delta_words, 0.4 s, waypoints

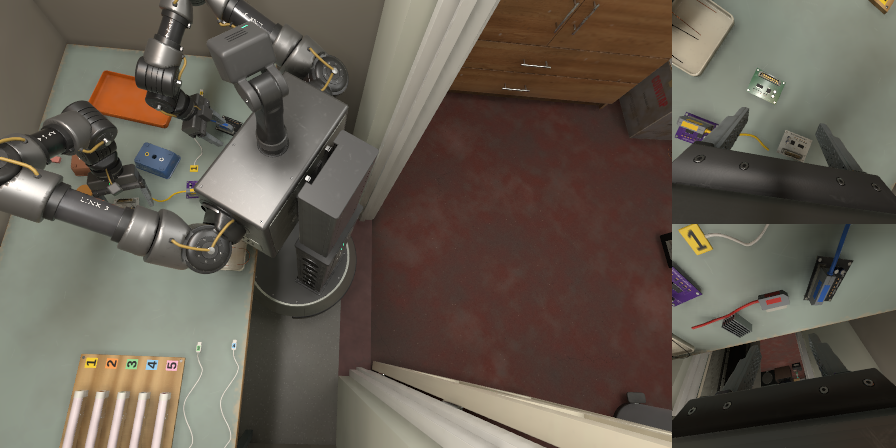R -272 1020 611, 51 86 1, 2 -3 100, 67. L -487 1003 357, 7 92 -39, -95 -5 -30, 94. Base. Camera 1142, 8 95 30, 100 -8 0

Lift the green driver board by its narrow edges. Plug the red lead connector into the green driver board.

R left 11 down 60 near 1 tipnear 1 cw 1 L right 39 down 80 near 60 tipnear 6 cw 12 tipright 4 B500500500
